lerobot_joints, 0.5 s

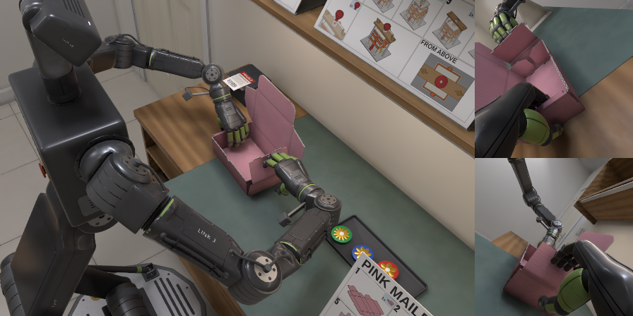R joints 44 47 -59 76 147 -64 -99, 463 -133 897, 1 68 -73, 1 73 68, 60, tips 15 9 124, 21 84 125, 4 85 125, -12 85 122, -28 87 109. L joints 57 41 -75 84 101 -56 -63, 468 121 816, 1 -5 -100, 1 100 -5, 5, tips 15 -35 124, 21 -55 125, 4 -55 124, -13 -60 121, -28 -63 109. Torso joints 441. Base. Camera -70 -857 1893, 35 60 -72, 86 -51 -1
{"right_j1.pos": 43.6, "right_j2.pos": 47.1, "right_j3.pos": -58.8, "right_j4.pos": 76.3, "right_j5.pos": 146.6, "right_j6.pos": -64.0, "right_j7.pos": -98.7, "right_grip.pos": 62, "right_thumb_x.pos": 14.9, "right_thumb_y.pos": 9.4, "right_thumb_z.pos": 124.3, "right_index_x.pos": 21.2, "right_index_y.pos": 83.7, "right_index_z.pos": 125.2, "right_middle_x.pos": 4.2, "right_middle_y.pos": 84.6, "right_middle_z.pos": 125.0, "right_ring_x.pos": -12.2, "right_ring_y.pos": 84.7, "right_ring_z.pos": 121.7, "right_little_x.pos": -27.9, "right_little_y.pos": 86.7, "right_little_z.pos": 109.4, "left_j1.pos": 56.8, "left_j2.pos": 40.8, "left_j3.pos": -75.0, "left_j4.pos": 83.6, "left_j5.pos": 101.4, "left_j6.pos": -56.2, "left_j7.pos": -62.8, "left_grip.pos": 5, "left_thumb_x.pos": 15.5, "left_thumb_y.pos": -35.0, "left_thumb_z.pos": 124.2, "left_index_x.pos": 20.7, "left_index_y.pos": -55.0, "left_index_z.pos": 124.5, "left_middle_x.pos": 4.4, "left_middle_y.pos": -55.2, "left_middle_z.pos": 123.9, "left_ring_x.pos": -12.6, "left_ring_y.pos": -59.8, "left_ring_z.pos": 120.7, "left_little_x.pos": -27.7, "left_little_y.pos": -62.6, "left_little_z.pos": 108.6, "t1.pos": 441.2, "forward.pos": 0.0, "left.pos": 0.0, "turn_left.pos": 0.0}

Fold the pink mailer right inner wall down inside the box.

{"right_j1.pos": 44.0, "right_j2.pos": 42.1, "right_j3.pos": -60.1, "right_j4.pos": 79.3, "right_j5.pos": 137.8, "right_j6.pos": -56.6, "right_j7.pos": -92.0, "right_grip.pos": 63, "right_thumb_x.pos": 15.0, "right_thumb_y.pos": 9.0, "right_thumb_z.pos": 124.3, "right_index_x.pos": 21.2, "right_index_y.pos": 84.3, "right_index_z.pos": 125.2, "right_middle_x.pos": 4.2, "right_middle_y.pos": 84.8, "right_middle_z.pos": 125.0, "right_ring_x.pos": -12.2, "right_ring_y.pos": 84.5, "right_ring_z.pos": 121.7, "right_little_x.pos": -27.9, "right_little_y.pos": 86.8, "right_little_z.pos": 109.4, "left_j1.pos": 56.5, "left_j2.pos": 40.5, "left_j3.pos": -75.2, "left_j4.pos": 82.9, "left_j5.pos": 101.2, "left_j6.pos": -55.9, "left_j7.pos": -63.3, "left_grip.pos": 0, "left_thumb_x.pos": 15.4, "left_thumb_y.pos": -45.9, "left_thumb_z.pos": 120.7, "left_index_x.pos": 20.6, "left_index_y.pos": -53.9, "left_index_z.pos": 124.4, "left_middle_x.pos": 4.8, "left_middle_y.pos": -51.8, "left_middle_z.pos": 121.8, "left_ring_x.pos": -12.6, "left_ring_y.pos": -59.8, "left_ring_z.pos": 120.6, "left_little_x.pos": -27.9, "left_little_y.pos": -62.6, "left_little_z.pos": 108.6, "t1.pos": 441.6, "forward.pos": 0.2, "left.pos": 0.0, "turn_left.pos": 0.0}
